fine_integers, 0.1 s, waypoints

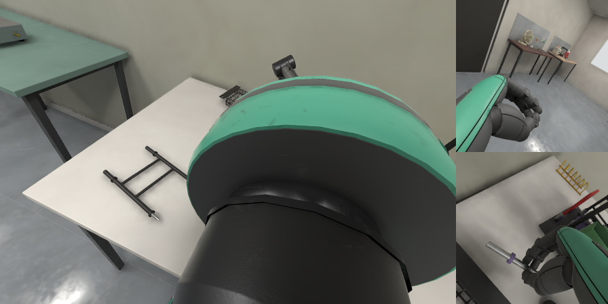R 36 -821 72, 0 -1 -100, -99 -14 0, 5, tips 15 36 124, 23 57 125, 6 57 125, -10 40 60, -21 39 54. L 514 390 259, 89 -27 -37, -35 -92 -19, 0, tips 16 -45 121, 24 -54 125, 6 -52 124, -9 -40 58, -21 -37 54. Base. Head -69 41. Camera 108 -79 488, 15 -70 -70, -92 -36 17
3624,-82142,7195,23649,-20563,45,525,1483,3629,12377,2341,5652,12491,629,5656,12475,-982,4010,5953,-2081,3858,5440,51434,39010,25910,24838,-6284,17312,0,1587,-4485,12103,2353,-5429,12526,555,-5198,12354,-944,-4048,5809,-2083,-3738,5393,0,0,0,-12021,7196

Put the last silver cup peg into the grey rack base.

7731,-80283,10459,24714,-18129,777,0,1577,4770,12025,2298,5146,12288,594,5176,12252,-996,4028,5906,-2080,3937,5376,51371,39089,25861,24836,-6282,17309,0,1609,-4791,11985,2325,-5301,12484,549,-5035,12276,-959,-4064,5780,-1972,-3822,5426,78,3,1,-11975,7195
